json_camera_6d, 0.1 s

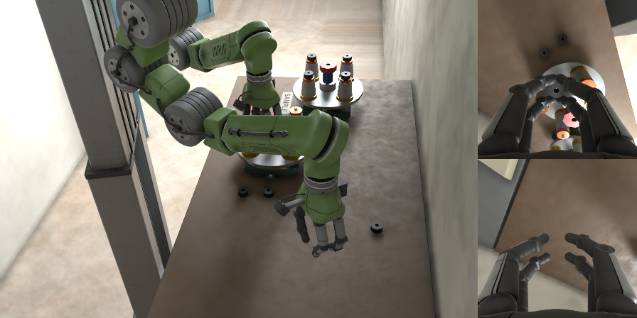R 157 160 1033, 8 78 62, -39 -55 74, 24, tips 18 -20 146, 18 20 146, -18 20 146, -18 -20 146. L 63 -70 1353, 9 78 61, -73 -36 57, 0, tips 19 4 146, 18 -8 146, -18 -8 146, -18 5 146. Base. Camera 960, -8 -78 -63
{"right": {"position": [0.157, 0.160, 1.033], "rotation": [-0.916, 0.302, -0.263, -0.393, -0.552, 0.736], "gripper": 0.024, "thumb": [0.018, -0.020, 0.146], "index": [0.018, 0.020, 0.146], "middle": [-0.018, 0.020, 0.146], "ring": [-0.018, -0.020, 0.146]}, "left": {"position": [0.063, -0.070, 1.353], "rotation": [-0.672, 0.504, -0.542, -0.735, -0.364, 0.573], "gripper": 0.000, "thumb": [0.019, 0.004, 0.146], "index": [0.018, -0.008, 0.146], "middle": [-0.018, -0.008, 0.146], "ring": [-0.018, 0.005, 0.146]}, "base": [0.000, 0.000, 0.000]}

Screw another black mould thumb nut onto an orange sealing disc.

{"right": {"position": [0.203, 0.135, 1.078], "rotation": [-0.670, 0.510, -0.540, -0.738, -0.376, 0.560], "gripper": 0.024, "thumb": [0.018, -0.020, 0.147], "index": [0.018, 0.020, 0.146], "middle": [-0.018, 0.020, 0.146], "ring": [-0.018, -0.020, 0.146]}, "left": {"position": [0.056, -0.121, 1.397], "rotation": [-0.256, 0.623, -0.739, -0.963, -0.101, 0.249], "gripper": 0.000, "thumb": [0.018, -0.004, 0.142], "index": [0.018, 0.005, 0.140], "middle": [-0.018, 0.004, 0.140], "ring": [-0.018, -0.007, 0.140]}, "base": [0.000, 0.000, 0.000]}
